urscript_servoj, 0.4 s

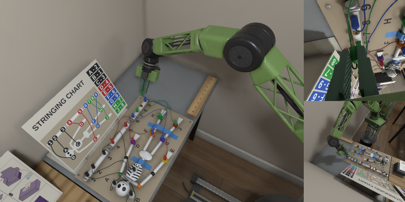R joints -10 55 69 33 68 59, 991 287 103, -21 47 -86, -91 -43 -1, 11. Torso joints 548. Base. Camera 400 695 979, 47 -38 -80, -62 -78 0
servoj([-0.1745, 0.9566, 1.2070, 0.5674, 1.1895, 1.0311])
rq_move(227)
set_torso([0.548])
set_base([0.000, 0.000, 0.0000])

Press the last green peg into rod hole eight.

servoj([-0.1668, 0.9998, 1.2650, 0.8287, 1.2136, 0.9386])
rq_move(255)
set_base([0.000, 0.000, -0.0003])
